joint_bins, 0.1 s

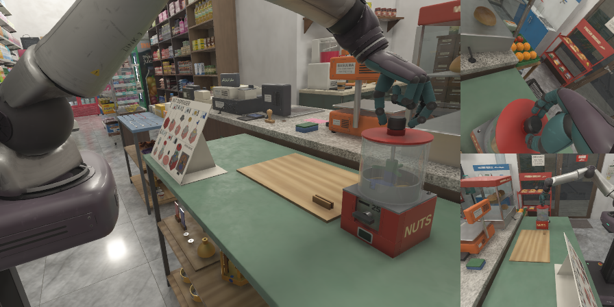R joints 39 54 56 67 99 -74 -94, 678 -211 264, -1 0 -100, 41 -91 0, 36, tips 14 21 125, 24 72 126, 6 71 125, -10 41 60, -22 40 55. Torso joints 720. Base. Camera 128 -511 391, 45 84 -31, 87 -50 -7

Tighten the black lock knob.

142 134 141 131 135 145 84 94 128 129 128 128 128 128 128 128 128 128 128 129 128 128 130 128 128 128 128
